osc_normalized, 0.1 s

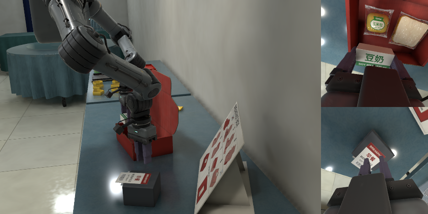R 262 -329 931, 1 1 -100, 64 -77 0, 26. L 214 169 912, 0 0 -100, 27 -96 0, 85. Base. Camera 222 -1498 1479, 9 95 -30, 99 -10 -4

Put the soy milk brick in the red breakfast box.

[0.000, 0.000, 0.000, 0.000, 0.000, 0.000, 0.44, 0.001, 0.000, -0.057, 0.000, 0.000, 0.000, -0.75, 0.000, 0.000, 0.000]
